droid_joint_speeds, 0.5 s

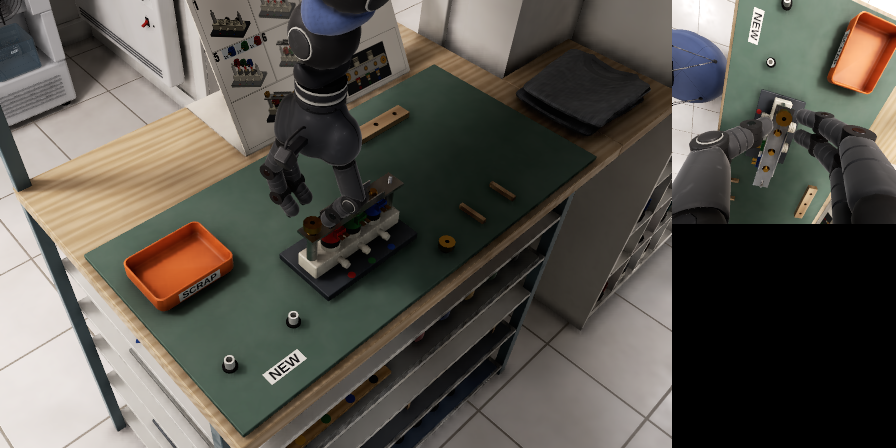R joints 117 14 -110 102 -72 20 169, 729 60 151, 4 0 -100, 99 15 4, 28, tips 0 -26 176, 15 25 178, -15 24 178. Torso joints 605. Base. Camera 297 535 785, 44 -53 -72, -75 -66 4

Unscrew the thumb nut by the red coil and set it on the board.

[-0.05, 0.00, -0.01, 0.01, 0.02, -0.05, 0.01, 0.81, 0.000, 0.000, 0.000, 0.000, 0.000, 0.000, 0.000, 0.000, 0.000, 0.000, 0.000, 0.000, 0.000]
